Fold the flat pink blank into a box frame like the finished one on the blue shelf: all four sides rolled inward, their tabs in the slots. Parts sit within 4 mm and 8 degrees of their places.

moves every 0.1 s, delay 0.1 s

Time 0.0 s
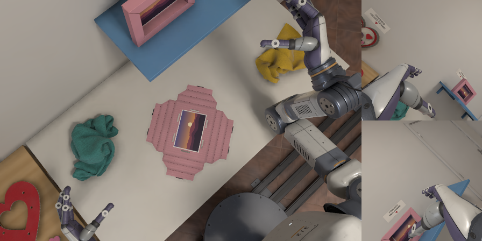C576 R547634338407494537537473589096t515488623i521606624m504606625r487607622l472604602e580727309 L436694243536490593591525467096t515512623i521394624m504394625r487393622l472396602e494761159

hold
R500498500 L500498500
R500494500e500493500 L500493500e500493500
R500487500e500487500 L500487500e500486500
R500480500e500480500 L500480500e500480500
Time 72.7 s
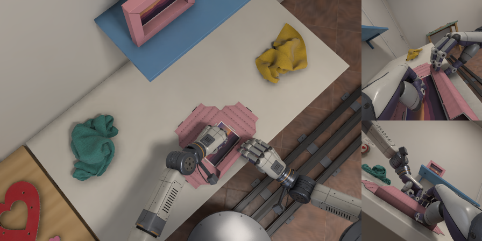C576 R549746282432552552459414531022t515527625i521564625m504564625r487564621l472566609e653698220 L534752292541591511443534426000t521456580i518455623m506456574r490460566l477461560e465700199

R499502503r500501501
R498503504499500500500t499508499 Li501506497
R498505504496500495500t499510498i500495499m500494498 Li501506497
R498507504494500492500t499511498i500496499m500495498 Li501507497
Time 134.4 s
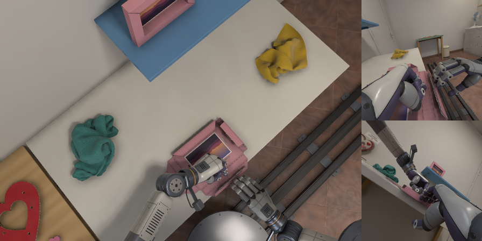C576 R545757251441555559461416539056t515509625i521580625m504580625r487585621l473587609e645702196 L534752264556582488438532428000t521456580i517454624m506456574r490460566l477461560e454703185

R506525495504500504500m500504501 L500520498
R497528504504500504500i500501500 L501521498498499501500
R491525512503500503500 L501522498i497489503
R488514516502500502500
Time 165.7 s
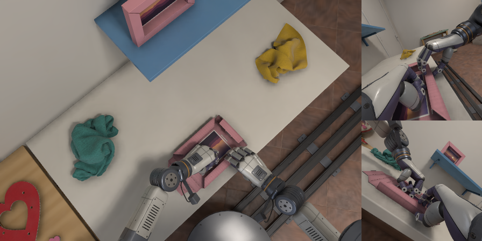C576 R539748275456580541442440555023t515528624i521565625m504567626r488566621l473568609e629709183 L526752274548588500439534429000t521456580i517453624m506456574r490460566l477461560e453701187

R501505500 Li499495502
R500506500m500497499 Li499496502
R500507500499499499500 Li499496501
R500508501 Li499497501
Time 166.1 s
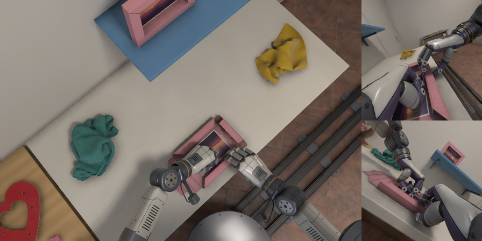C576 R540748274456580541442440555023t515528624i521566625m504567625r488566621l473568609e630709184 L526752274548588500439534429000t521456580i517454624m506456574r490460566l477461560e453701187

Rm500496499 Li499494502
hold
hold
R499506501498500499500m500495499 Li499493502
R499507502497500498500 L500512500
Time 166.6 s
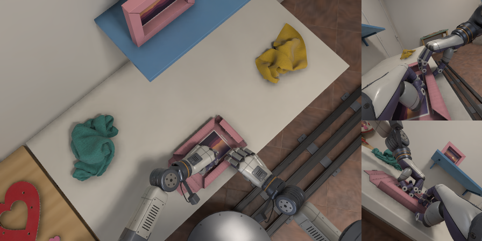C576 R539749274456580541441440554023t515528624i521566625m504567625r488566621l473568609e630709185 L526752274548588500439534429000t521456580i518453624m506456574r490460566l477461560e453701187

R498507503497500497500 L500511500498500501500i498493502
R498508503497500497500m500495499 L500510501497500500500
R498508503497500497500i500499500 L499510502497500499500i498493502
R498509503497500497500 L499511502497500499500
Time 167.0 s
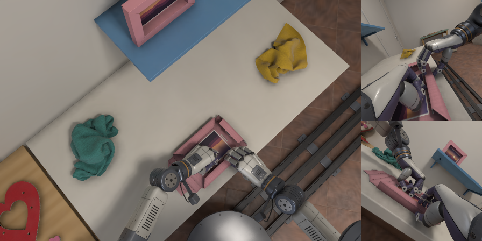C576 R539749275457581539440442555022t515528624i521565625m504565625r488566621l473568609e628710183 L526752274548588499439533428000t521456580i517453624m506456574r490460566l477461560e453700187

L499511502
Rt500500501i500500501 Li498493502
hold
Rt500501500 Li498492502
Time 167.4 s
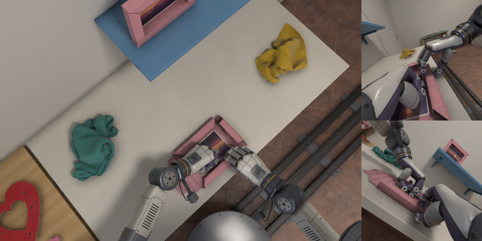C576 R539749275459582539440443556022t515527624i521564625m504565625r488566621l473568609e626711182 L525752274550587498439533428000t521456580i517453624m506456574r490460566l477461560e454701187

Rm500497500
R500507501 L498507502
R500505501t500501500m500496499 L498500502
Ri500496499 L498492502i498491502
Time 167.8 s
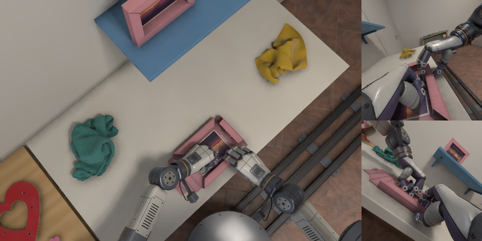C576 R539749275459583538439444556024t515528624i521567626m504566626r488566621l473568609e625711182 L525752274550587497439533427000t521456580i517453624m506456574r490460566l477461560e453701187

R501504500 L498484500501500501500
R501504500499500499500 L499481497502500502500i500501500
Ri499496499 L503484493502500502500i500503499
Rt499502500 L507490492e491490499
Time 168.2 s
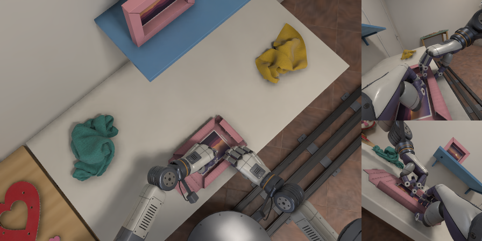C576 R539749275459583537439445557024t515528625i521567626m504566626r488566621l473568609e625711182 L525747274548588498439532428000t521456580i517449625m506456574r490460566l477461560e450698187

Ri500495499 L508497492500500501500i500502499e494494499
Ri500495498m501496498 L506503494e498499498
L504508497e502504498
R501502499i500495498 L501508499i500502500
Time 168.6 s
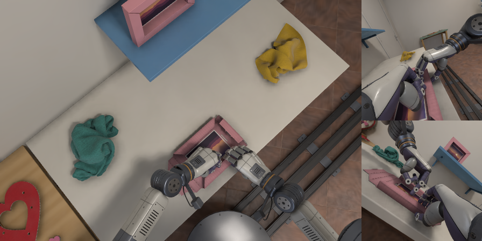C576 R539749275459584537439445557023t515528625i521567626m504566626r488566621l473568609e625711182 L527745270547588499438532428000t521456580i517452624m506456574r490460566l477461560e448696186

R502498498499500499500i500494499 Li500501500
R503494497498500498500t501515496i500492498r499495501l500495500
R504492496498500498500t503529489i499487496m500493497 L500505500
R504495496498500498500t504532487i499487496m500493498e500497496 Li500498501
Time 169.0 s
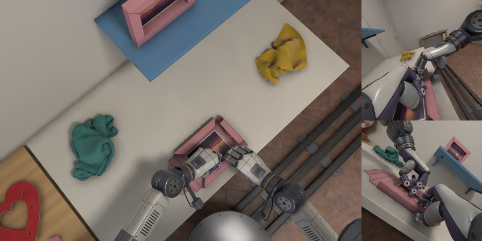C576 R539748275461584536438446557020t515529625i521564625m505564625r488565621l473566609e624710180 L528746270547588499439532428000t521456580i517454624m506456574r490460566l477461560e448696186

R502497498499500499500t503527488i499487495m500493497e505498501
Rt503526489i500484495m500490497r501494498l500499500e505498503 Li499497501
R500500500t502523491i500485495l500498500 Li499497501
R499502500t501520493i500487496m500491497r501495498 L499505499
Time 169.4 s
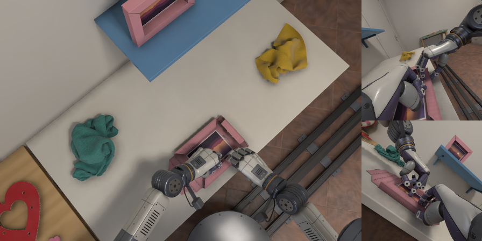C576 R540747274462586535437449558015t516534623i520564625m504565625r487561622l473563609e624710180 L528746270547588499439532428000t521456580i518454624m506456574r490460566l477461560e448696186

R499505501t501516495i500491497m500494498r500499500
R499506501t500511496i500494498m500496498r500501501 L499502500i499498501
R499507501t500508498i500496499m500497499r500502501 L499497501
Rt500505499i500497499 L497495508501500501500
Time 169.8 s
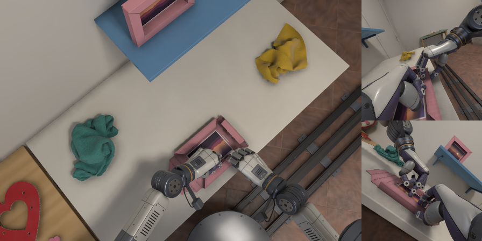C576 R540748274462585535438448558015t515533624i520563625m504564625r488558621l473561609e625710180 L527746270547588499438532428000t521456580i517451625m506456574r490460566l477461560e448696186

Rt500504499i500496499r500502501 L494497518503500503500i500499500
R499506500 L494506524505500504500i500499500
L496516524506500505500i500499500
L499525517505500504500
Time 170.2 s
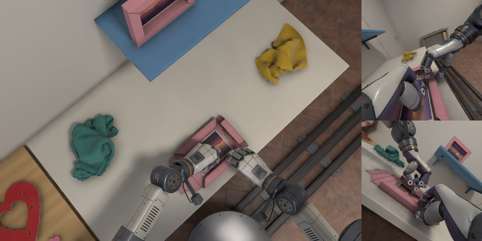C576 R540748274462585536438448558016t515533624i520563625m504564625r488559621l473561609e625710180 L526745276544590502437532429000t521456580i517454624m506456574r490460566l477461560e450696189

Rt500506498m501496498 L500527508i500498501
Ri500495498 L499522502501500501500i500498501
Rt500507498i500494498m500494498 L499515500i500498501
Rt501511497m500495499r500499500 Li499497501
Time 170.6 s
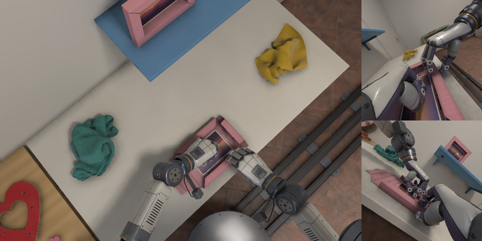C576 R540748274462585536438448558016t515533624i520564625m504565625r488559621l473561609e624710180 L526752280542591507437535431000t521456580i518456623m506456574r490460566l477461560e455700190

Rt501514496i500492498m500494499 Li499496501
L498515499
Rt501512496 Li499495502
R498506502498501499500t501510497i500494498m500495498 Li498494502
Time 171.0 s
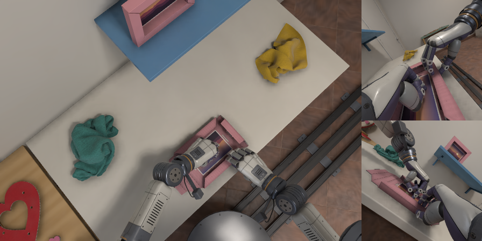C576 R540748274462585536438448558015t515534624i520564625m504565626r488560622l473561609e624710180 L526752280542591507436535431000t521456580i518456623m506456574r490460566l477461560e455700191

R497506503t501507498i500495498
R496506504498501499500t501506499i500496499m500496499 Li498494502
R496506504t501507498e498503504 Li498494502
R496506505t501509497e501503506
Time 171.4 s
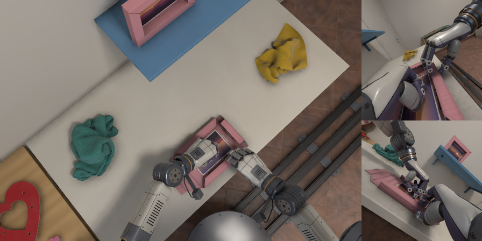C576 R540748274463585536438448559015t515533624i520563625m504564625r488559621l473561609e622710179 L526752280542591507436535431000t521456580i518455624m506456574r490460566l477461560e455700190

R496506505e503503507 Li498494502
Rt501509498i500499500m500499500e501503505 Li498493502
Rt502510498i500499500
Rt502512497i500498499m500499500
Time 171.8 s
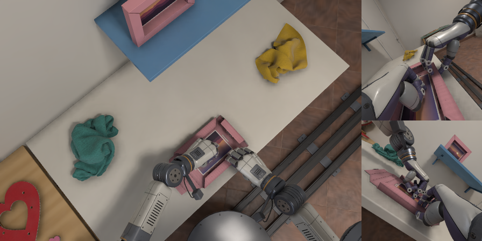C576 R540748274463586536438448559015t515532624i520561625m504563625r488558621l473561609e623711180 L526752280541591508436535431000t521456580i518454624m506456574r490460566l477461560e455700190

Rt501511497i500497499m500498499
Rt501510497i500498499
R496507505t501509498 L499516500
Rt501510497i500497499 L499518501i498492502
R496507505498500499500t502514496i500496499m501497500 L499519501
R495507506497500498500t502515496
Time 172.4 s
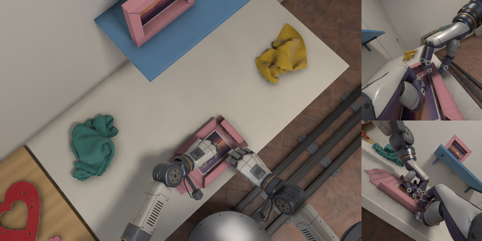C576 R540748274463586536438449559016t515531624i520561624m504563624r488558621l473561609e623711180 L526752280542591508436535431000t521456580i518455623m506456574r490460566l477461560e455700190

R495507506496500497500t502516495i500495498 Li497489503
R494508507e494507506 Li497488503
R494508507497500498500t502515496i500496499e498506507
R495508506r500499500e500504507 Li498490503
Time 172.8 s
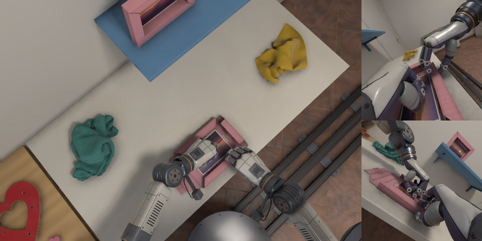C576 R539748275466588534437452561015t515531624i520561624m504562624r488558621l473561609e620712180 L525752280542591508436535431000t521456580i518455624m506456574r490460566l477461560e456700190

Rt502517495i500495499m500497499e499503504 Li498491503
R496508505498499500500 L499520500i498490503
Rt502516496i500496499 L499520500i497488503
Rt502515496i500497499m500498500 Li497489503
